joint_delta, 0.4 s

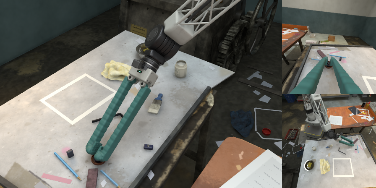R joints -45 38 98 79 45 58, 583 926 42, -21 76 -61, 96 27 0, 14. Torso joints 178. Camera -33 1124 793, 66 -39 -64, -54 -84 -3

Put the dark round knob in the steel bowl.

R516476497472510535486
